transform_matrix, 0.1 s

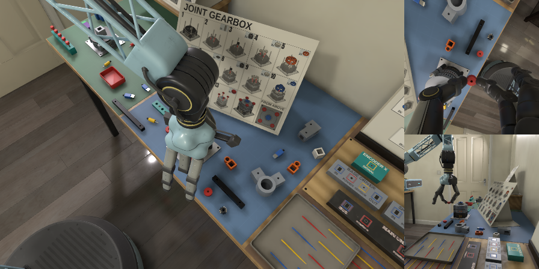R 559 -327 139, -1 -1 -100, -98 -19 1, 17, tips 0 -21 175, 30 94 176, 0 19 178, -30 95 176. Camera 333 -525 746, 41 31 -86, 58 -81 -2
matrix: 0.190 -0.982 -0.005 0.559 -0.982 -0.190 -0.005 -0.327 0.004 0.006 -1.000 0.139; gripper: 0.017; thumb: 0.000 -0.021 0.175; index: 0.030 0.094 0.176; middle: 0.000 0.019 0.178; ring: -0.030 0.095 0.176

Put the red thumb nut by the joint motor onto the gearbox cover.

matrix: 0.578 -0.816 -0.011 0.566 -0.816 -0.578 0.000 -0.318 -0.006 0.009 -1.000 0.159; gripper: 0.002; thumb: 0.000 -0.013 0.173; middle: 0.000 0.005 0.173; ring: -0.030 0.096 0.176
